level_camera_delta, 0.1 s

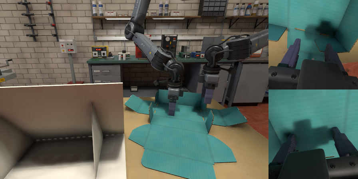R 192 349 635, 0 100 0, -26 0 -96, 86. L 339 273 599, 1 100 1, 26 -2 97, 58. Base. Camera 364, 0 36 93, 100 1 0

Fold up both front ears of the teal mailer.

R501500501500500500464 L501511502498501501501 B500500500
